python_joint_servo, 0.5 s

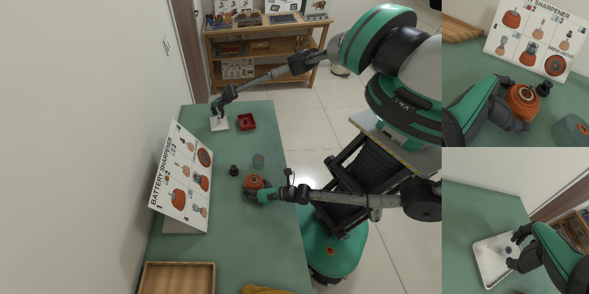R joints 7 56 -13 64 24 -53 70, 407 -654 68, 1 0 -100, 37 -93 0, 36, tips 15 21 125, 24 72 125, 7 73 126, -10 40 66, -22 39 59. L joints 11 -3 -45 60 -1 -7 74, 428 -174 22, 8 -82 -57, -100 -10 0, 79, tips 16 2 124, 24 -91 126, 6 -93 126, -10 -43 56, -22 -41 51. Torso joints 397. Base. Camera 666 231 860, -17 -63 -76, -92 37 -10
right.servo_j([0.125, 0.972, -0.219, 1.122, 0.416, -0.933, 1.229])
right.gripper.move(0.036)
right.move_thumb(0.015, 0.021, 0.125)
right.move_index(0.024, 0.072, 0.125)
right.move_middle(0.007, 0.073, 0.126)
right.move_ring(-0.010, 0.040, 0.066)
right.move_little(-0.022, 0.039, 0.059)
left.servo_j([0.198, -0.050, -0.789, 1.056, -0.011, -0.129, 1.299])
left.gripper.move(0.079)
left.move_thumb(0.016, 0.002, 0.124)
left.move_index(0.024, -0.091, 0.126)
left.move_middle(0.006, -0.093, 0.126)
left.move_ring(-0.010, -0.043, 0.056)
left.move_little(-0.022, -0.041, 0.051)
torso.move(0.397)
base.move(0.000, 0.000, 0.000)

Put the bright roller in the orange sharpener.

right.servo_j([0.221, 0.873, -0.269, 0.947, 0.341, -0.836, 1.210])
right.gripper.move(0.037)
right.move_ring(-0.010, 0.041, 0.066)
right.move_little(-0.021, 0.039, 0.058)
left.servo_j([0.200, -0.050, -0.790, 1.053, -0.009, -0.129, 1.300])
left.gripper.move(0.065)
left.move_thumb(0.018, -0.043, 0.119)
left.move_index(0.022, -0.068, 0.124)
left.move_middle(0.006, -0.073, 0.123)
left.move_little(-0.021, -0.041, 0.052)
